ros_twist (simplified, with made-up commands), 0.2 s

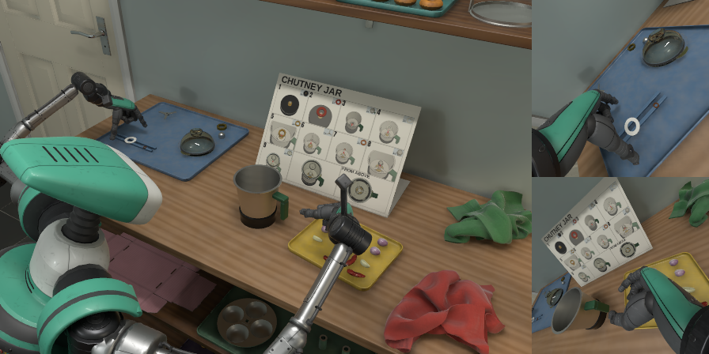R 663 -116 125, -31 86 -41, 94 21 -28, 25, tips 15 19 124, 15 75 125, 7 43 74, -10 40 66, -21 39 60. L 389 584 46, 0 0 -100, -96 -27 0, 72, tips 15 12 123, 15 -106 124, 6 -44 74, -10 -40 66, -21 -39 59. Base. Camera 160 -889 878, 36 73 -58, 90 -44 0

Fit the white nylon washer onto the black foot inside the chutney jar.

right_twist: {linear: {x: 0.000, y: 0.000, z: 0.000}, angular: {x: 0.00, y: 0.00, z: 0.00}}
right_gripper: {position: 0.026}
right_thumb: {thumb_x: 0.000, thumb_y: 0.000, thumb_z: 0.000}
right_index: {index_x: 0.000, index_y: 0.000, index_z: 0.000}
right_middle: {middle_x: 0.000, middle_y: 0.000, middle_z: 0.000}
right_ring: {ring_x: 0.000, ring_y: 0.000, ring_z: 0.000}
right_little: {little_x: 0.000, little_y: 0.000, little_z: 0.000}
left_twist: {linear: {x: -0.003, y: 0.001, z: 0.009}, angular: {x: 0.00, y: 0.00, z: -0.04}}
left_gripper: {position: 0.069}
left_thumb: {thumb_x: 0.000, thumb_y: -0.011, thumb_z: 0.005}
left_index: {index_x: 0.003, index_y: 0.012, index_z: 0.002}
left_middle: {middle_x: 0.000, middle_y: 0.000, middle_z: 0.000}
left_ring: {ring_x: 0.000, ring_y: 0.000, ring_z: 0.000}
left_little: {little_x: 0.000, little_y: 0.000, little_z: 0.000}
cmd_vel: {linear: {x: 0.000, y: 0.000}, angular: {z: 0.00}}
